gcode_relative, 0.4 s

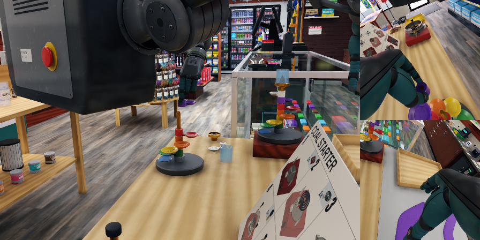R 404 -399 340, 0 0 -100, 100 0 0, 96, tips 15 -12 123, 21 106 124, 4 106 125, -13 107 122. L 392 107 247, -13 16 -98, 78 62 0, 10, tips 15 -29 124, 15 -63 125, 7 -45 63, -10 -42 56. Base. Camera -326 -595 437, 69 68 -25, 70 -71 -2

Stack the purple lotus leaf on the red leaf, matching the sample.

T2 G91 G1 X20.6 Y32.9 Z-13.2 A-0.1 B-0.3 C-9.3 S0.0
